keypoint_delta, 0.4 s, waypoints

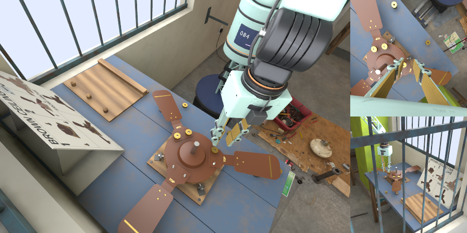R 215 488 279, 0 100 -1, 100 0 2, 36. Camera 610, 10 81 58, 99 -12 0

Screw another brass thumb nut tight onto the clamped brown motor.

R539520549514500475487500530
